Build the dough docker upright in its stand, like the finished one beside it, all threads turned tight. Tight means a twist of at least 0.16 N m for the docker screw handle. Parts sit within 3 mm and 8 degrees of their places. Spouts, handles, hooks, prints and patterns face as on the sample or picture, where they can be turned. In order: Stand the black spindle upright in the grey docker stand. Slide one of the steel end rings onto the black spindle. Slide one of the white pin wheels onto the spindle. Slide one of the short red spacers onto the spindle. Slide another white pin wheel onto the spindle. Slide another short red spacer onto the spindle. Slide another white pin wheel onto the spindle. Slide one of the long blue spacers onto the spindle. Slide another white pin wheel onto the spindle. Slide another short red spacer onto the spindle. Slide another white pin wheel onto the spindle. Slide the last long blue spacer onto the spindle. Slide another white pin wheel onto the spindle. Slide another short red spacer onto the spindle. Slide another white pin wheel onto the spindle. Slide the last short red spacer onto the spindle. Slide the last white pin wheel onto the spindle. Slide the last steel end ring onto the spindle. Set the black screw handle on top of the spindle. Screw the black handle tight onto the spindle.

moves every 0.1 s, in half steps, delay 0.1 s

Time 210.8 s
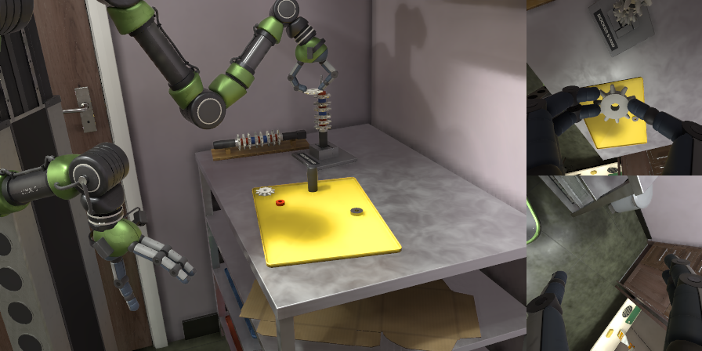C522 R444625443554582482578443475126t500425646i512574647m488574647e346582474 L530584623500600499599500488032t500525629i512475631m488477631e456581593

L531446621503462499500
L527456603501468498500
L519470577500476500500
L513480549501484498500
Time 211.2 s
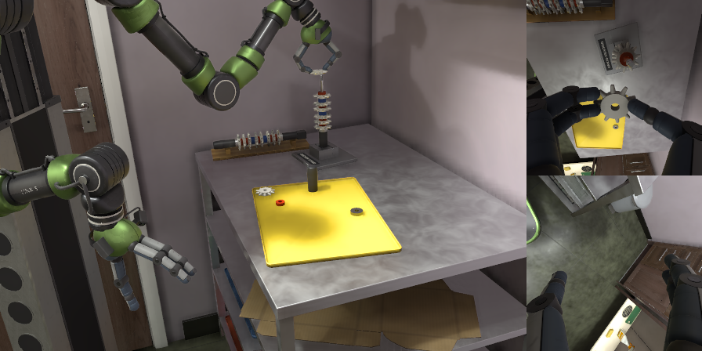C522 R444625443554582482578443475126t500425646i512574647m488574647e346582474 L535577640500600500600500506032t500525629i512475631m488477631e462575601

hold
hold
hold
hold
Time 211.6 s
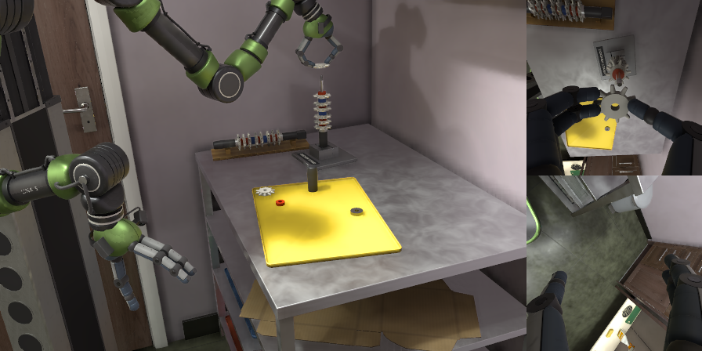C522 R444625443554582482578443475126t500425646i512574647m488574647e346582474 L537575647500600500599500513032t500525629i512475631m488477631e464572604

hold
hold
L497496496
L496496496
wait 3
